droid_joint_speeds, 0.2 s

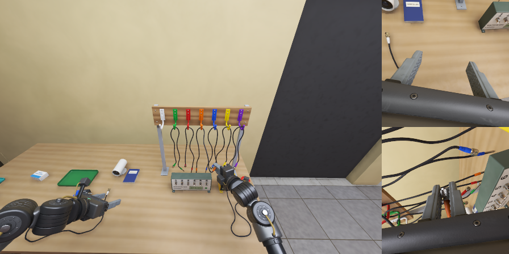R joints 13 5 -9 100 -20 -33 -75, 658 -131 225, 89 39 -24, -23 -9 -97, 14. L joints 7 56 -11 126 -57 -38 -93, 492 348 209, 67 -23 -71, -33 -95 0, 75. Torso joints 869. Base. Head 0 31. Camera 140 0 787, 85 0 -52, 0 -100 0

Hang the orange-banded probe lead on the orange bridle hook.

[0.30, -0.19, -0.01, -0.81, 0.09, 0.29, 0.02, 1.00, 0.00, 0.00, 0.00, 0.00, 0.00, 0.00, 0.00, 0.32, 0.000, 0.000, 0.000, 0.00, 0.00, 0.00]
